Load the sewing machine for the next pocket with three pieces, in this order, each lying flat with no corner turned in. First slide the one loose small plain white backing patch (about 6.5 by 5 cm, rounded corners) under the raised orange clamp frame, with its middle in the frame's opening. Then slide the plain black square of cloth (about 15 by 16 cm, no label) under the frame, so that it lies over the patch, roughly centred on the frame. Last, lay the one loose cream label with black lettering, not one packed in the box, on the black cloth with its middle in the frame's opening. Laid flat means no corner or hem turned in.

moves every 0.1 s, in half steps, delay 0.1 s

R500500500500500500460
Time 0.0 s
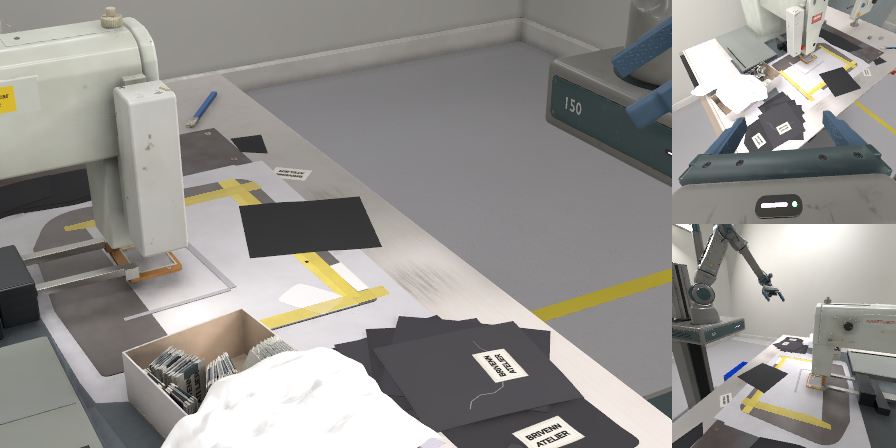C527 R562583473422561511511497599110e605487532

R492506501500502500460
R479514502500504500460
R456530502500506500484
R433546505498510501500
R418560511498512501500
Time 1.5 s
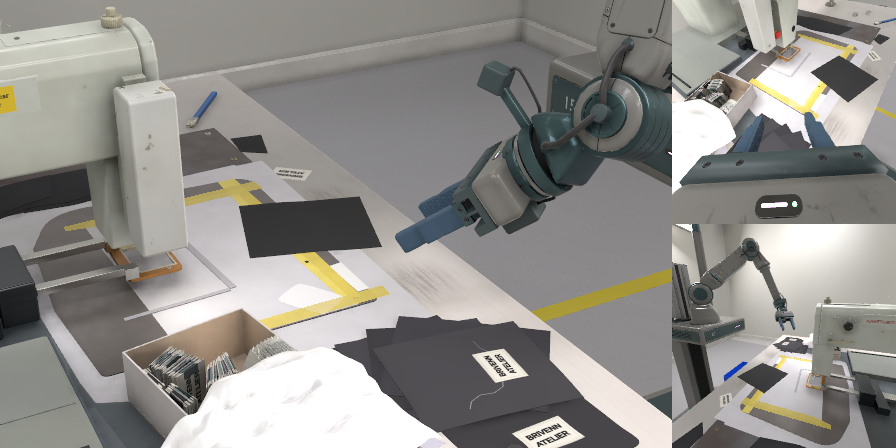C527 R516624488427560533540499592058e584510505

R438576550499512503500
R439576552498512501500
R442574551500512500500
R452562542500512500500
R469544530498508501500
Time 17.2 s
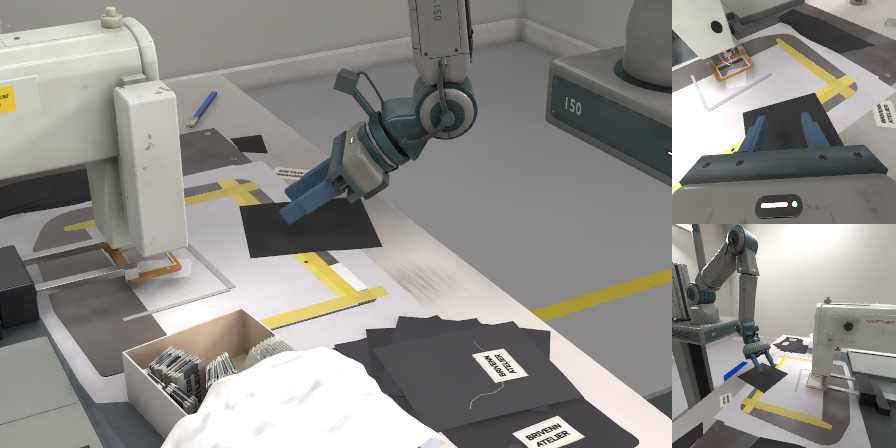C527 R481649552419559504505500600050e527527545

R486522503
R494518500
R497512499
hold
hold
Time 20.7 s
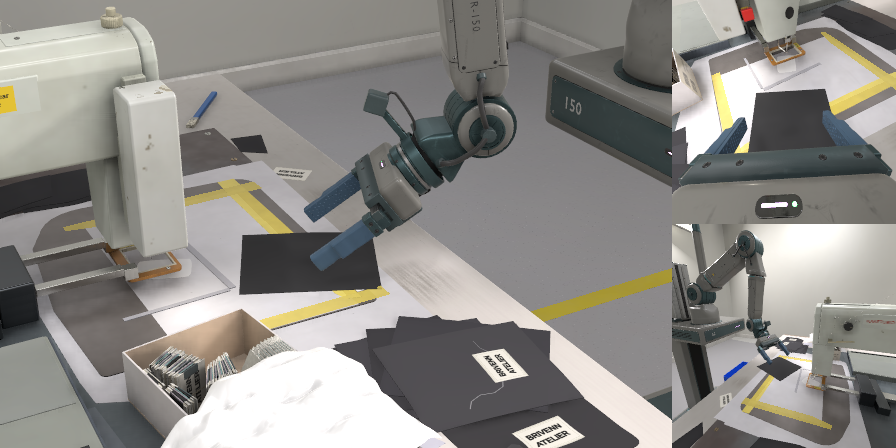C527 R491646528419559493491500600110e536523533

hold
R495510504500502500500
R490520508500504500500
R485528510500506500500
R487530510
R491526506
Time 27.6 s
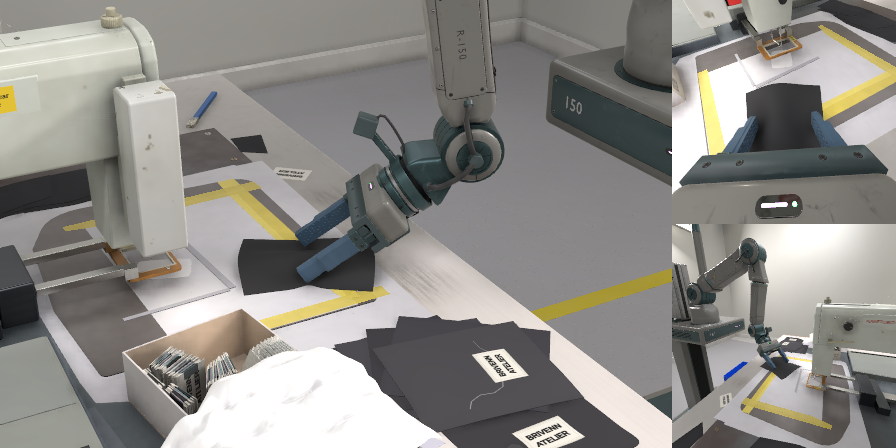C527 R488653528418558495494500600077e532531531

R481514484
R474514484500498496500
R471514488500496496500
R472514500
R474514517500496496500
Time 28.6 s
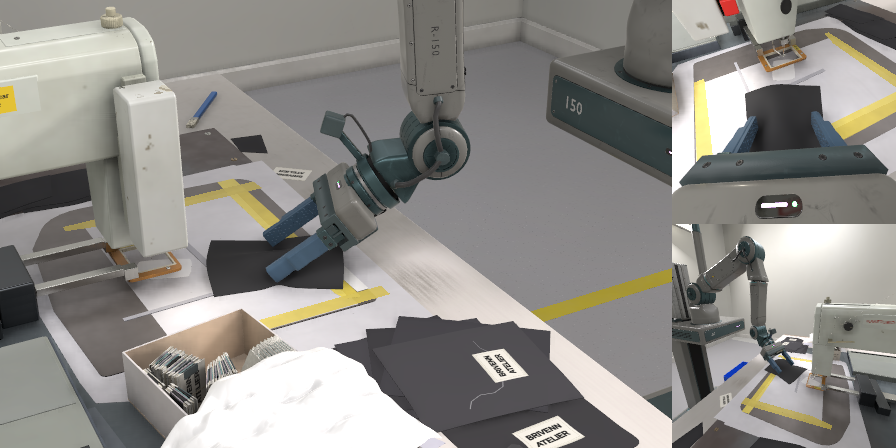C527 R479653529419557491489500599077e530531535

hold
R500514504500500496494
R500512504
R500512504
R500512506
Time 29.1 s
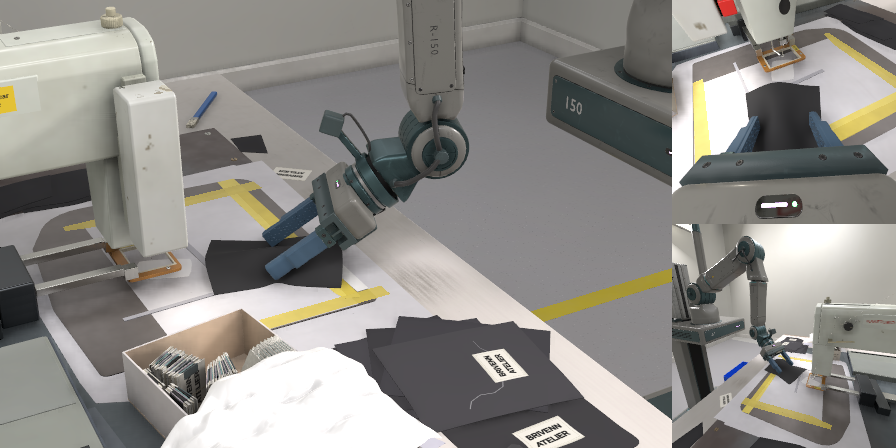C527 R479653529419558491489500599071e529531536

hold
R500510506
hold
hold
hold
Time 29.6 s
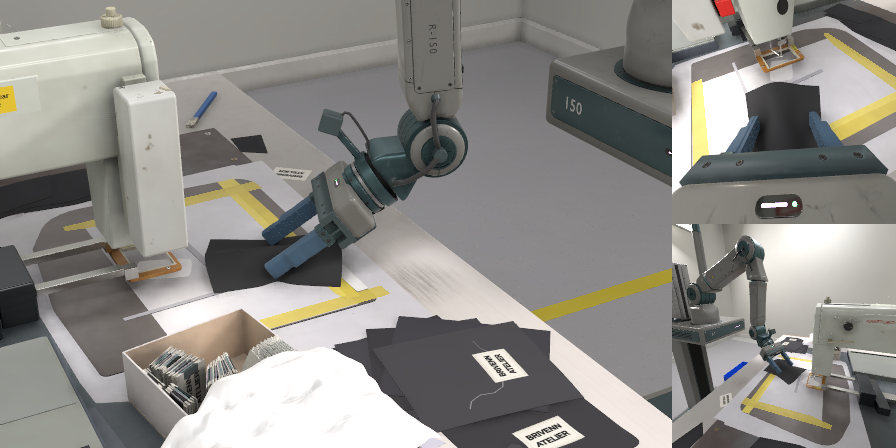C527 R478653530419558491489500599071e529531536

R492512501
R483514500
R474514499
R467514498
R464514497
R464514497
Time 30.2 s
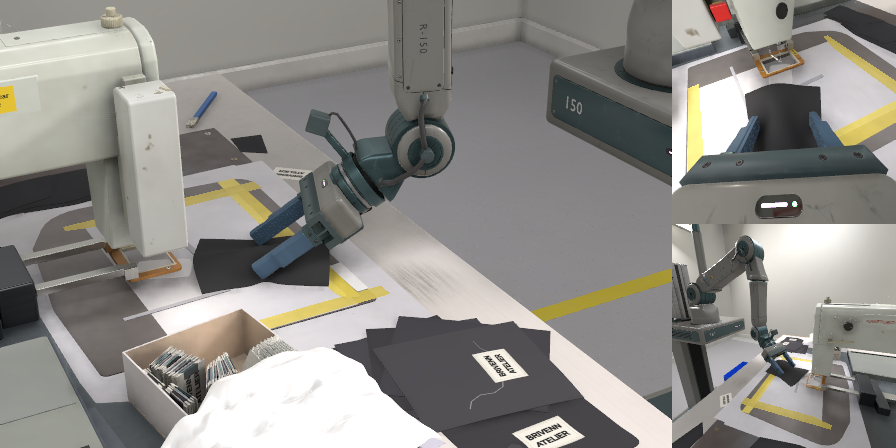C527 R473653530419558491489500599071e528531538

R466514496
R466514496
R468514495499500496500
R473514498
R480514499499500496500
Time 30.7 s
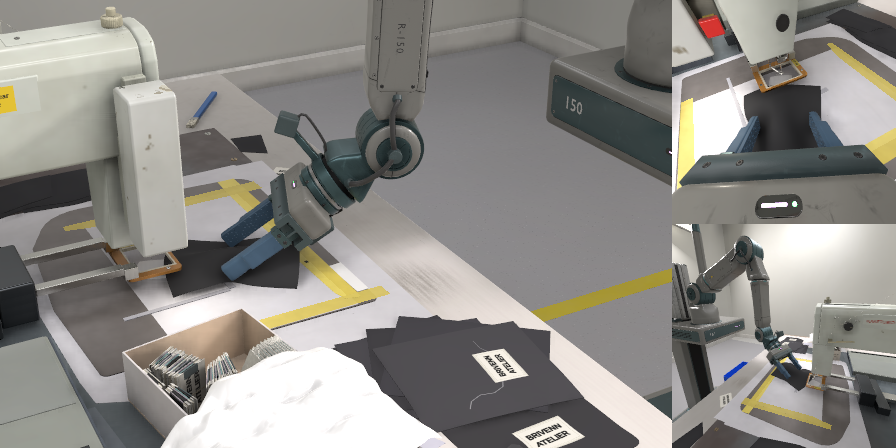C527 R466652529419558491489501599071e527532539

hold
hold
hold
R492514497501500497500
R483516494503500497500
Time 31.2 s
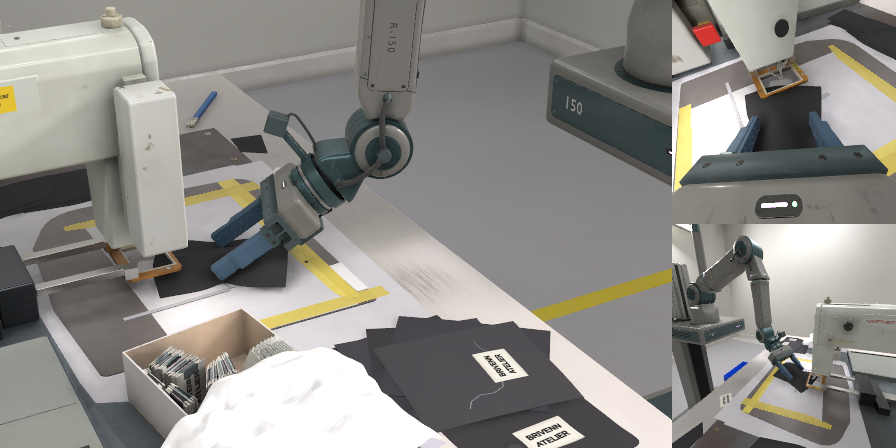C527 R463652529419558491489501599071e527532540

R477516490
R477514490
R475514491
R473514491
R473512491501500497500
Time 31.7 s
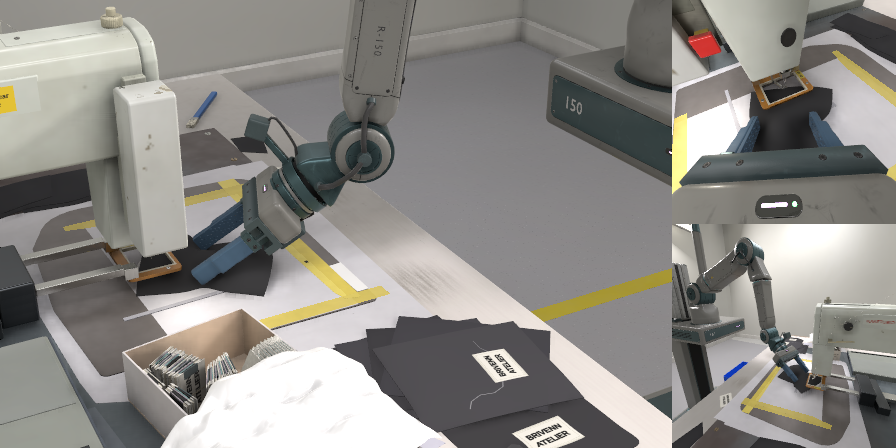C527 R457653527419558492490500599071e527533539

R468512491501498497500
R461512489
R460514486497496499500
R486512497
hold
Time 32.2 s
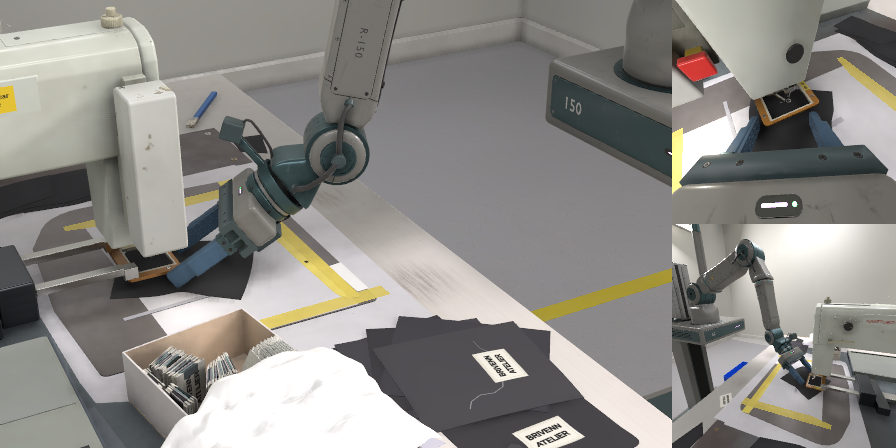C527 R451653526419558492490500599071e526535539

hold
hold
R502508499501500497539
R502504499
hold
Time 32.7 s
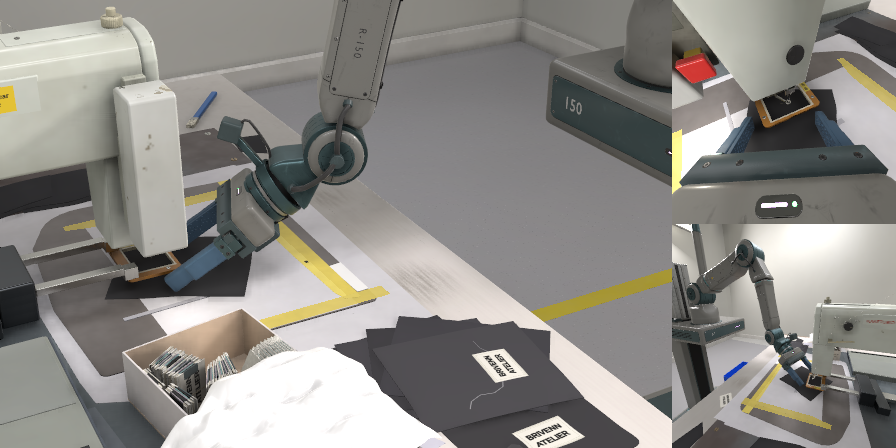C527 R451653526419558492490500599103e526535539

hold
R502504499499498498500
hold
hold
hold
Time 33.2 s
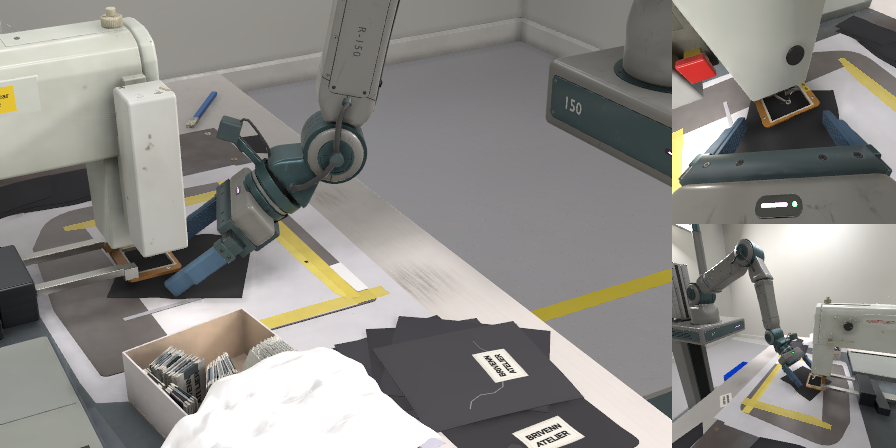C527 R451653526419558491489500599110e526535539

R496504501
R491506504
R487506505
R488506507
R491506506
hold
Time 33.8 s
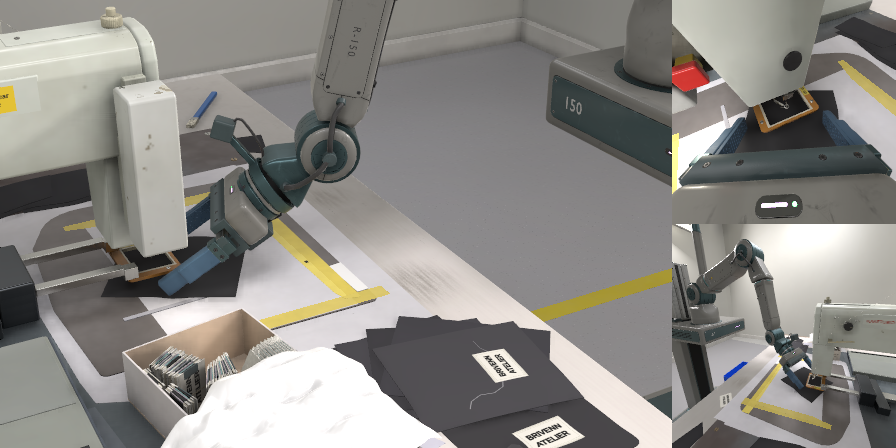C527 R448653526419558491489500599110e525536540

hold
hold
R507494502
R518482502499502498500
R545468504500506500500
R567464506500508500500
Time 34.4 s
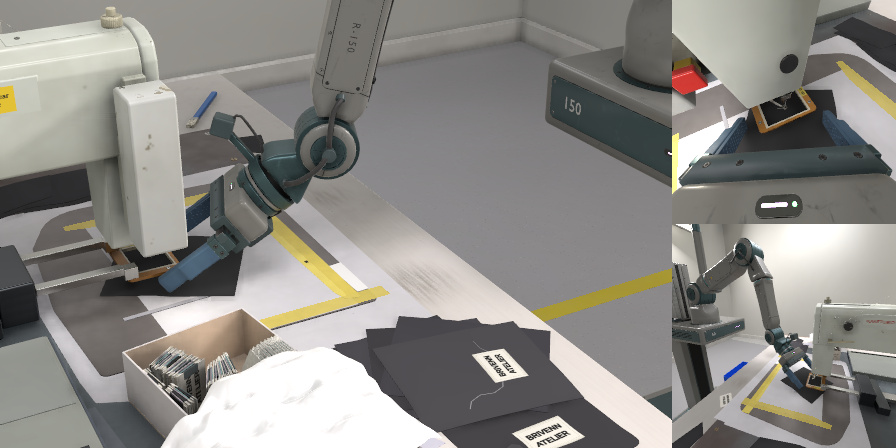C527 R450650527419559492490500599110e527532540

R565470507500506500500
R547478505500504500500
R526490505
R509496501500502500500
hold
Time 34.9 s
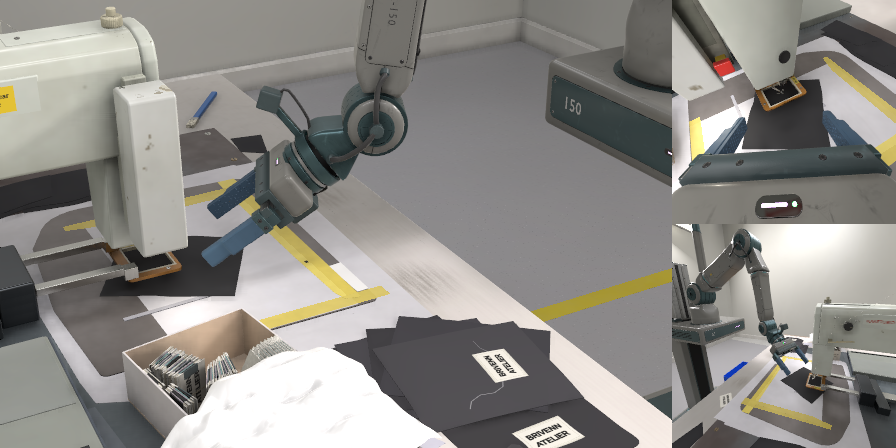C527 R463645528419558495494500600110e531525539

hold
R493510505500498500460
R485520510500494500460
R476532516500492500460
R475534514500492500476e466532539
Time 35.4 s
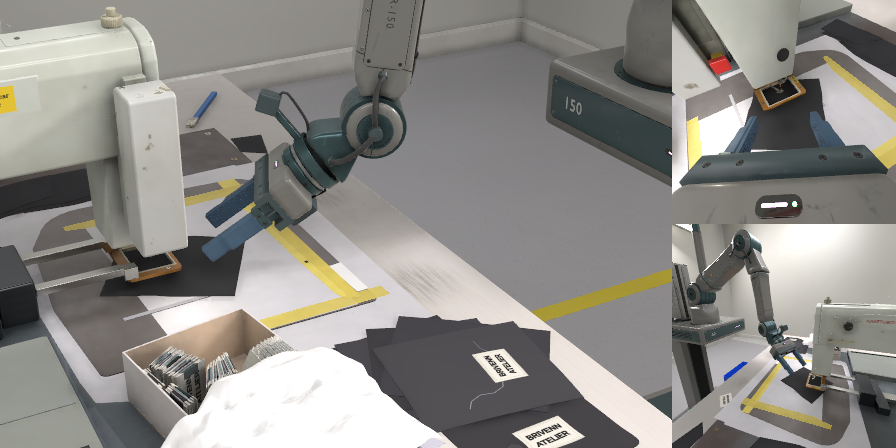C527 R460647529419559493492500600069e528528541

R482530509e469528540
R489520504e479520530
R496512500
hold
hold
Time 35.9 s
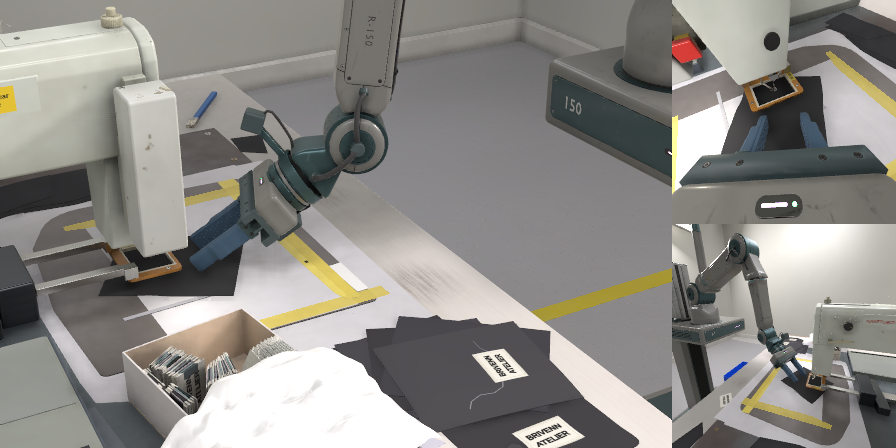C527 R457652531419558491489500599046e524533547

hold
R497506499
R494506496
R491506495
R491506495
hold
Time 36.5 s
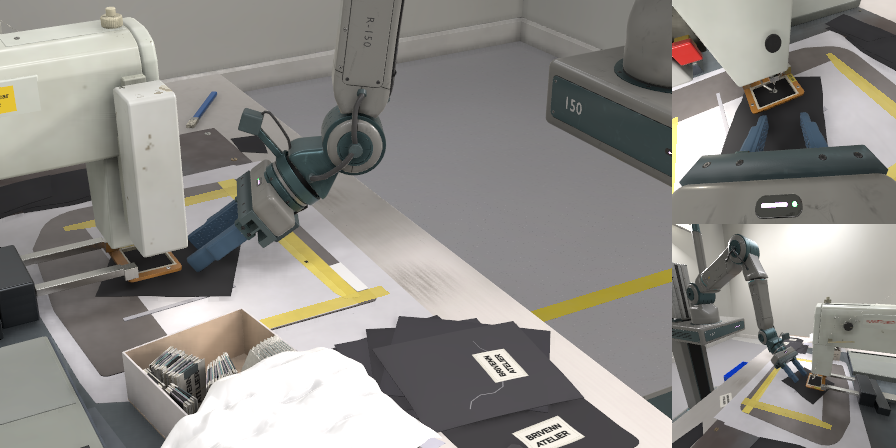C527 R456652531419558491489500599046e524533546

hold
hold
R504494499
R512482502499502498500
R534468510499510498500
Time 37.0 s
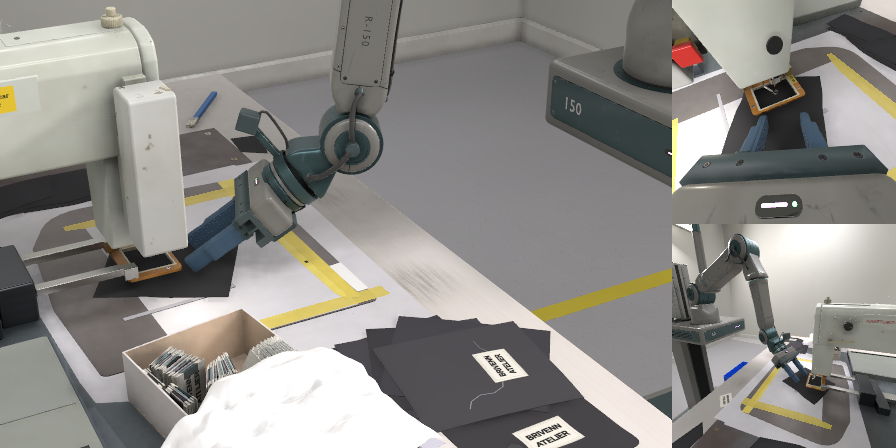C527 R456651531419558492490500599046e525531546

R558464527499518498500
R564470554500526500500
R558482582500528500500
R554488599500530500500
R552488604500530500500
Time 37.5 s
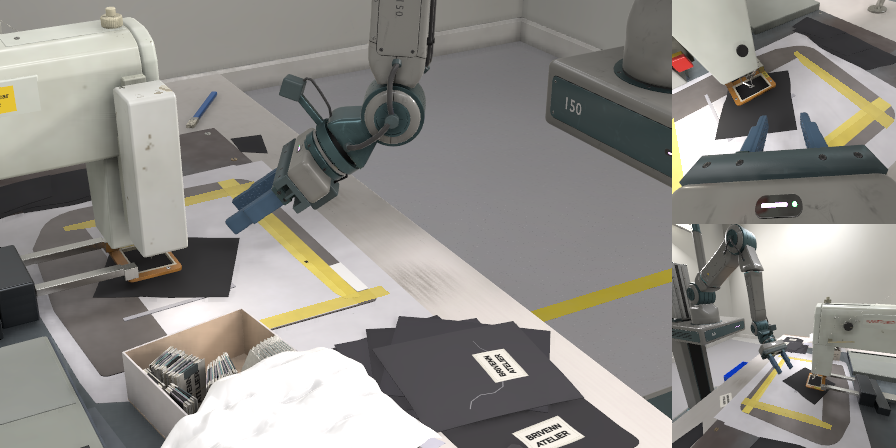C527 R469645543419559506508500600046e529524546

R552492604500528500500
R549498603500526500500
R550506605502522499500
R549512603502518499500
R547516602500514500500
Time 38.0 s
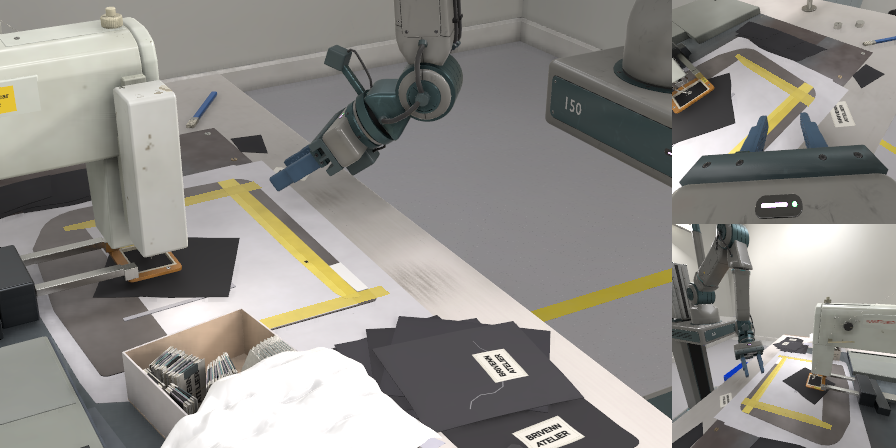C527 R483644573423559525531500595046e528522557

R542518595500514500500
R531514574500512500500
R521508548
R511504522
R506502509500502500500
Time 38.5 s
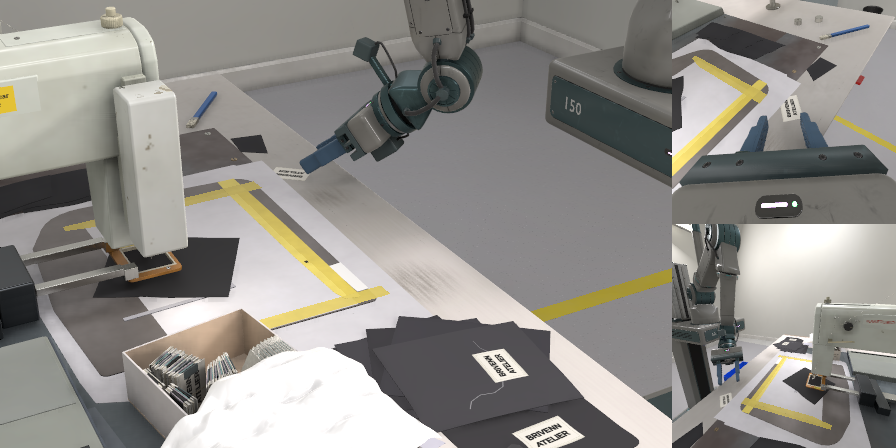C527 R491647589425559531538500592046e524525566

R500500500
hold
R498500501
R492506507
R482514514
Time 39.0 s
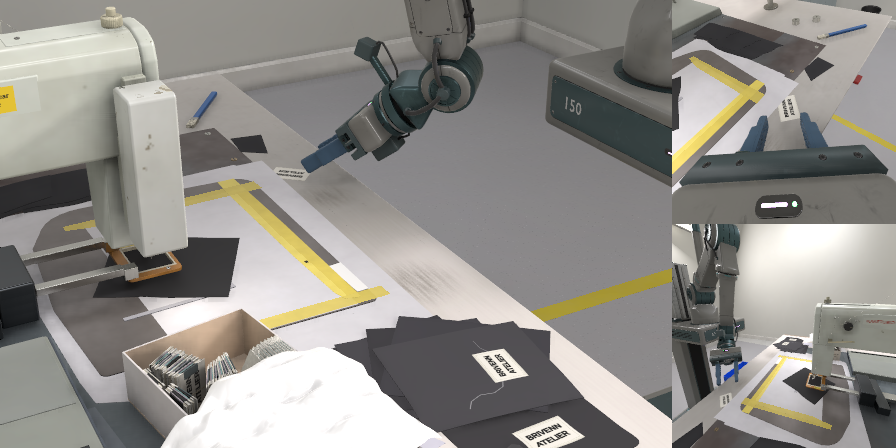C527 R490648589426559531539500592046e524526566

R474522521500502500500
R470526522
R478524515500502500500
R488520509
R494510502
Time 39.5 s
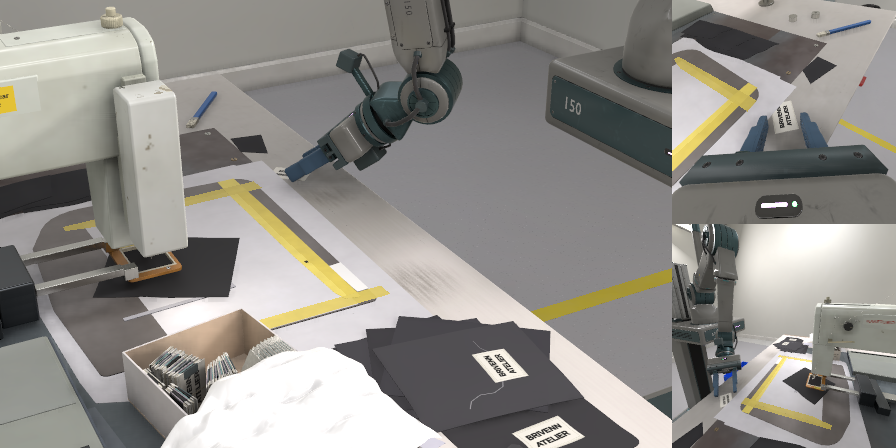C527 R484653594426559532540500592046e521531568

hold
R498504501500500500500
hold
hold
R498504501500500500483
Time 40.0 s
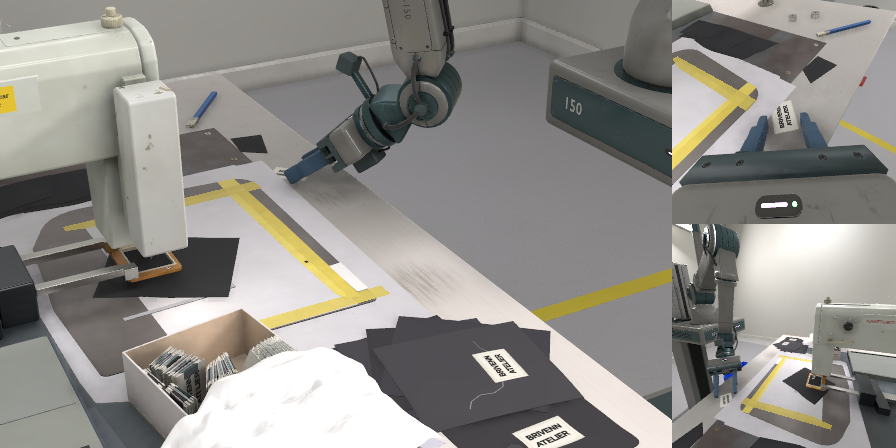C527 R484653594426558533540500592046e521531568

hold
hold
hold
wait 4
R498500501494500500500
R498498501488500503500
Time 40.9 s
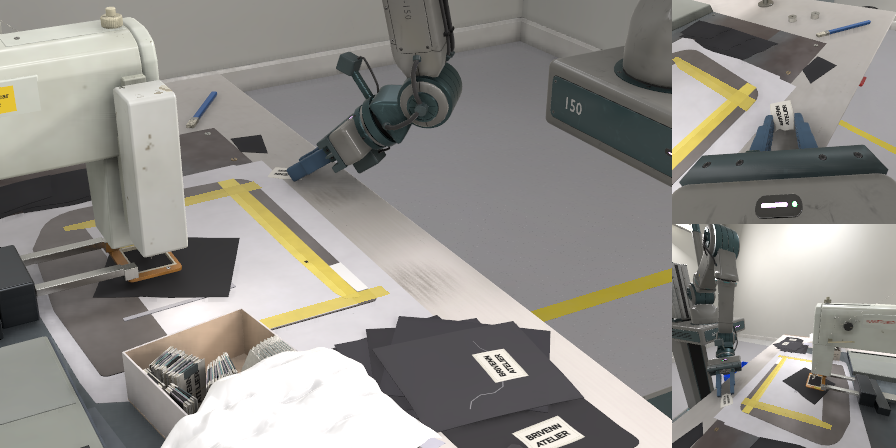C527 R484653594426559532540501591029e521531569

R501496497485500506500e503492572
R506494493487500505500e508498624
R505494496491502504500e519510675
R506490483493504505500e518522645
R515492457495510504500e502526559
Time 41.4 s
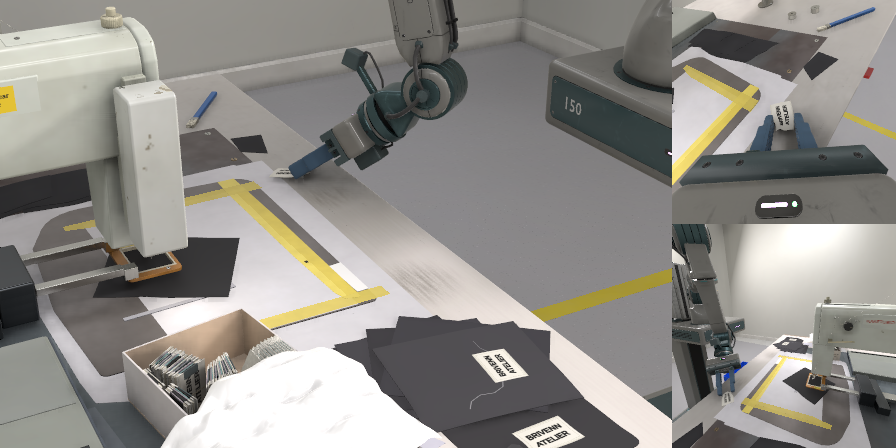C527 R485652593424559528542511590029e522531591

R527496431495514504500e484524481
R531502421495516504500e475528447
R533500425495518504500e476528439
R533500425497518503500e477530440
R532500423497516503500e479532442
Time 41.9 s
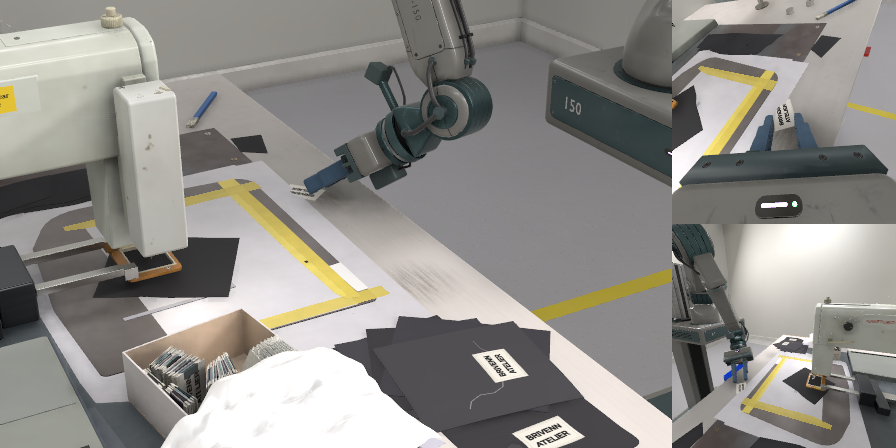C527 R492651576426558535553516583029e519537591

R533502425497516503500e481532441
R531500426495518504500e484532438
R530502424495518504500e486532437
R518502426497514503500e490528442
R500502434498508501500e496520452
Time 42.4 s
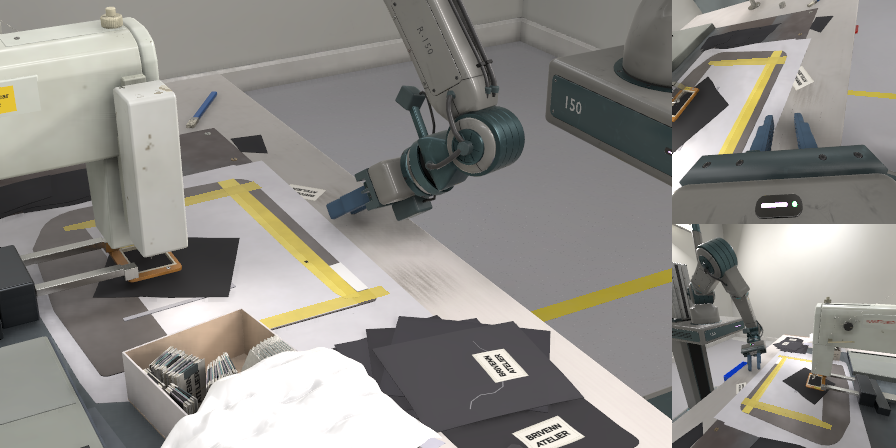C527 R500652554431556545565521573029e514547572

R480502439e499510464
R467500444e501508470
R464500446500500500500e500508472
R464502446
R464502446500498500500
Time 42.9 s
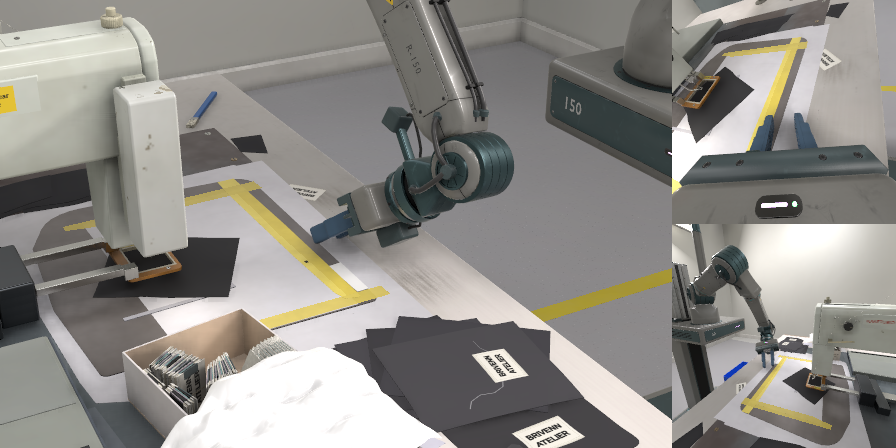C527 R493652540432557546566521572029e514549564

R465502445500492500500
R467500442498488501500e502506478
R456502425494482502500e502506478
R446502412491480506500e503506475
R493506494500500500500
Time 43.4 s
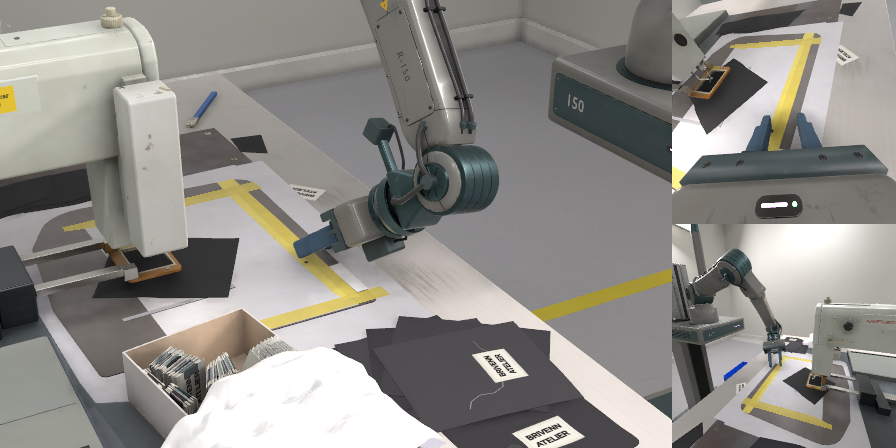C527 R491652535434557549566514574036e515551560

R493504492
hold
hold
R487502490
R488502492
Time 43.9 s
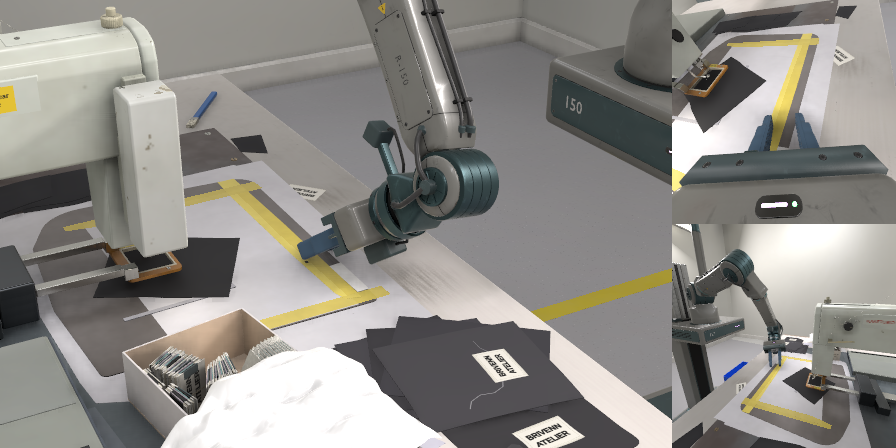C527 R492653535435557550567512573032e515551559

R489502494
R491502493
R492500497
hold
R495500498
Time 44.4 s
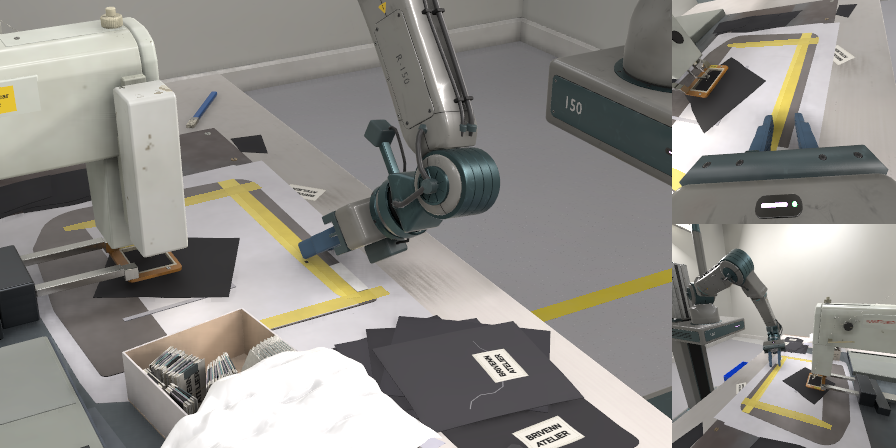C527 R492653535435557549567513573030e515550559

R496500500497496503500
R496498500497496503490
R496490501500496500500
R495478504505496496500
R494464507510496492500e507470512
